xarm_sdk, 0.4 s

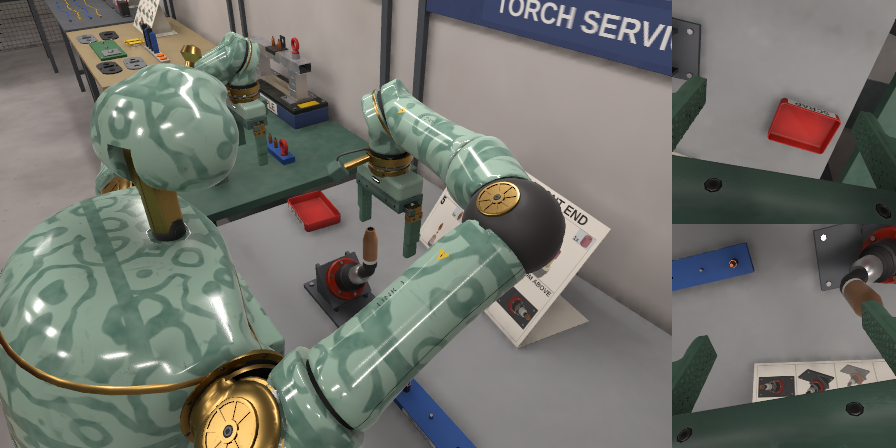R 412 11 1145, 0 0 -100, 0 100 0, 110. L 360 443 1132, 0 0 -100, 0 100 0, 110. Base. Camera 5 -498 1626, 42 69 -58, 84 -54 -3
right.set_servo_cartesian([411.8, 10.6, 1145.3, -180.0, 0.0, 180.0])
right.set_gripper_position(850)
left.set_servo_cartesian([360.3, 442.9, 1132.2, -180.0, 0.0, -179.9])
left.set_gripper_position(850)
base.move(0.0, 0.0, 0.0)

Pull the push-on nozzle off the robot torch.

right.set_servo_cartesian([424.1, 40.5, 1150.5, -180.0, 0.0, 180.0])
right.set_gripper_position(465)
left.set_servo_cartesian([360.2, 442.8, 1132.0, -179.9, 0.0, -179.9])
base.move(0.2, 0.3, 0.0)
